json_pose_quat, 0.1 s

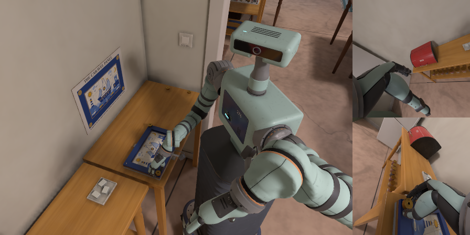R 377 -87 45, 0 0 -100, 96 27 1, 23, tips 7 20 104, 18 56 106, 3 54 104. L 378 416 575, 0 0 -100, -100 0 0, 81, tips 13 10 103, 18 -89 104, 3 -90 105. Base. Camera 511 600 1092, -23 -68 -70, -95 31 0
{"right": {"position": [0.377, -0.087, 0.045], "rotation": [0.001, 0.605, 0.796, 0.003], "gripper": 0.023, "thumb": [0.007, 0.020, 0.104], "index": [0.018, 0.056, 0.106], "middle": [0.003, 0.054, 0.104]}, "left": {"position": [0.378, 0.416, 0.575], "rotation": [0.000, 0.707, -0.707, 0.001], "gripper": 0.081, "thumb": [0.013, 0.010, 0.103], "index": [0.018, -0.089, 0.104], "middle": [0.003, -0.090, 0.105]}, "base": [0.000, 0.000, 0.000]}

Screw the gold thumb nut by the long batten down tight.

{"right": {"position": [0.376, -0.087, 0.044], "rotation": [0.001, 0.604, 0.797, 0.001], "gripper": 0.035, "thumb": [0.011, 0.014, 0.104], "index": [0.018, 0.063, 0.106], "middle": [0.003, 0.062, 0.105]}, "left": {"rotation": [0.001, 0.707, -0.707, 0.001]}}
